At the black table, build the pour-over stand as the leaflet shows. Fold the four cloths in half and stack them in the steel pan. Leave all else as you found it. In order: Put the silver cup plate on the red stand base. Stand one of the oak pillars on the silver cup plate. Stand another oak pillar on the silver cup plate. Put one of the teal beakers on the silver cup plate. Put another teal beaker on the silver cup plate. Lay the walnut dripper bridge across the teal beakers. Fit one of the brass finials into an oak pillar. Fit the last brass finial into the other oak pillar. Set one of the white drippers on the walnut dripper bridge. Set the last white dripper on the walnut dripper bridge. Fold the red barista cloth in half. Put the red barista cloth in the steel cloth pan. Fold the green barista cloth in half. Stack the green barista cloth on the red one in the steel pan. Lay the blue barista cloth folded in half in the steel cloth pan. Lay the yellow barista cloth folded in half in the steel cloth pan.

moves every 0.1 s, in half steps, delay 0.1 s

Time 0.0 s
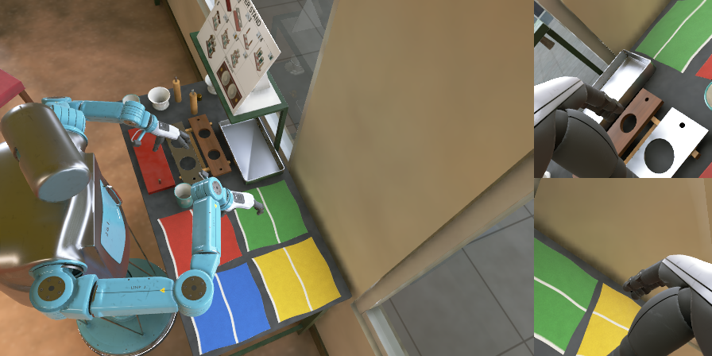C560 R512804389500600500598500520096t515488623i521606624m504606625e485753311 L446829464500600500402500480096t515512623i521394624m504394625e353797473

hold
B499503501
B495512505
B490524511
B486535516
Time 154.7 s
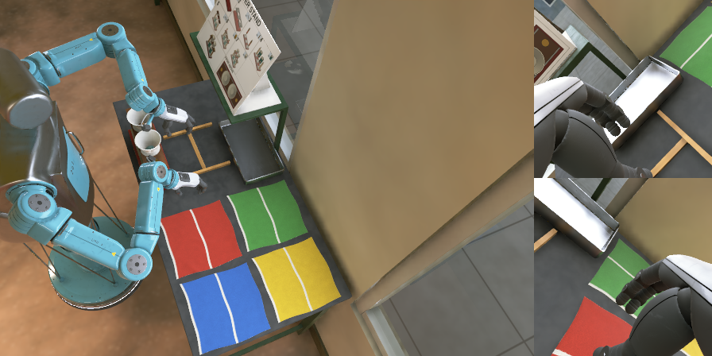C560 R467834421500600500596500529053t515513624i521581625m504581625e436804343 L454812470500600500404500471052t515487624i521420626m504420625e396765528

L500500500 B498478505
B498465508
B498455510
B497447512
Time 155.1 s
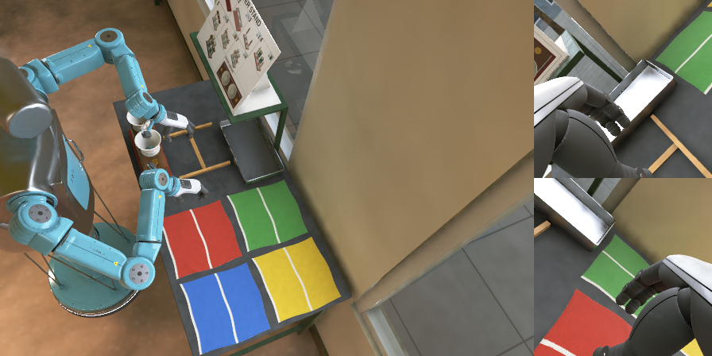C560 R469834413500600499595500531053t515513624i521581625m504581625e439804336 L456812461500600500405500469052t515487624i521420626m504420625e396765520

B496441513
B496437514
B496436514
B497438514
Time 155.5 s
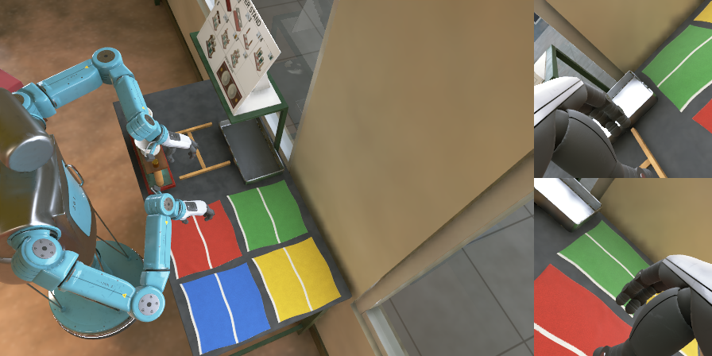C560 R476834392500600499594500535053t515513624i521581625m504581625e448804316 L460812440500600500406500466052t515487624i521420626m504420625e398765498

B497442513
B497448511
B497456509
B498466507
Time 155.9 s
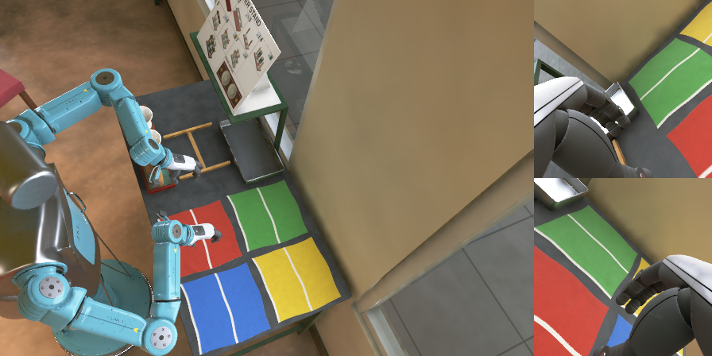C560 R483834373500600500592500538053t515513624i521581625m504581625e458804295 L466812420500600500407500462052t515487624i521420626m504420625e402765475

B499478505
R499500504500500500500 B499491503
hold
hold
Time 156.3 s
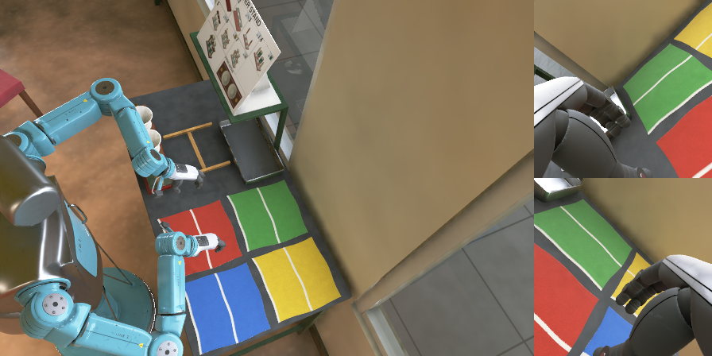C560 R486834367500600500592500539053t515513624i521581625m504581625e463804286 L468812414500600500408500461052t515487624i521420626m504420625e403765466

R500500500
hold
hold
hold
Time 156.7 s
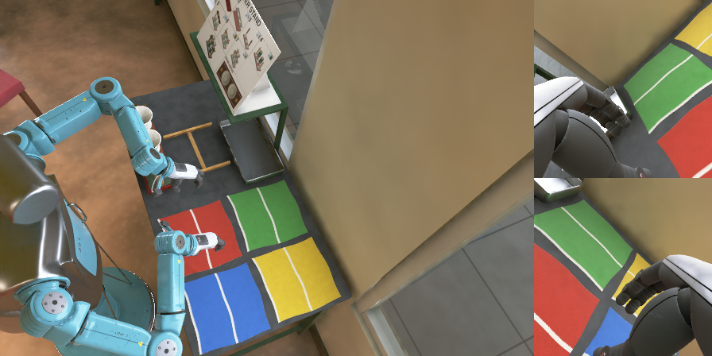C560 R486834368500600500592500539053t515513624i521581625m504581625e463804286 L467812414500600500408500461052t515487624i521420626m504420625e403765466

R501512502 L501518502
R501524502 L501538502
R501536504 L499558503
R501544504 L499568503
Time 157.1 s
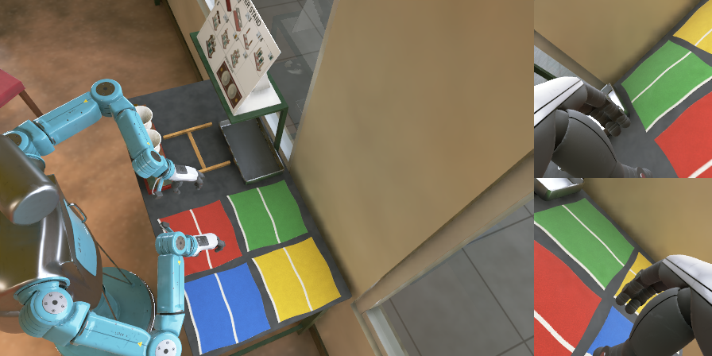C560 R486838368500600500592500539053t515513624i521581625m504581625e462805286 L467819415500600500408500461052t515487624i521420626m504420625e403769466

R501550504 L499580503
R502552506 L501586504e497540497
R502556506 L501588504e497540497
R502556506 L501586504e496544495
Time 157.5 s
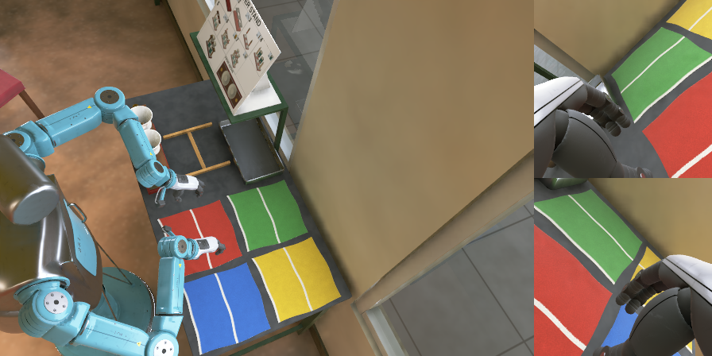C560 R486848369500600500592500539053t515513624i521581625m504581625e459809286 L467834415500600500408500461052t515487624i521420626m504420625e402776466

R501556504 L499588504e496548493
R502554506501500497500 L499588504501500497500e495546491
R500554506 L499588503e496546487
R500554506 L501584502e495544485
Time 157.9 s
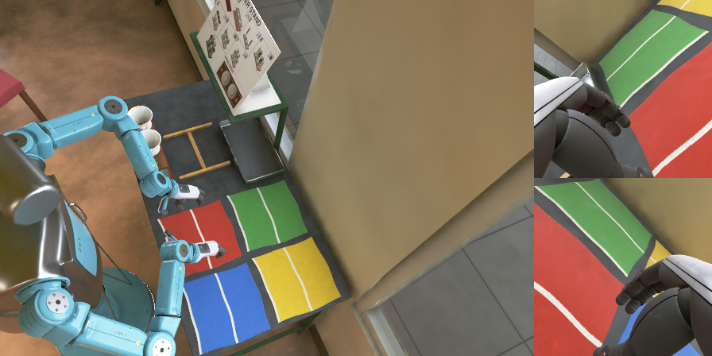C560 R486861370501600500592499539053t515513624i521581625m504581625e456814287 L467855416501600501408501461052t515487624i521420626m504420625e402788463

R501548504 L501576504e496540487
R501540504 L499566504e496534489
R501530504 L499550503
R501522502 L500534500
